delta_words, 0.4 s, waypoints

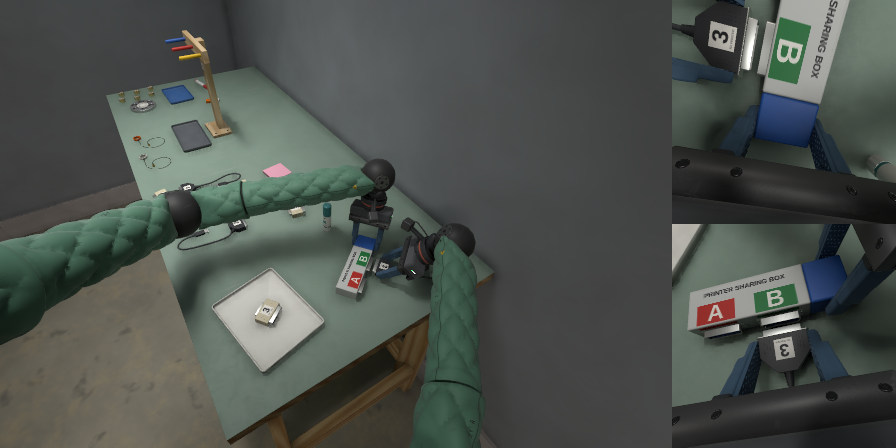R 144 723 568, -66 72 23, 33 0 94, 53. L 100 729 656, -9 97 -24, -94 0 33, 56. Camera 748, 1 71 71, 100 -2 0

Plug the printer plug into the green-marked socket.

R left 1 down 2 away 1 tipaway 0 close 10 L right 0 tipaway 0 close 10
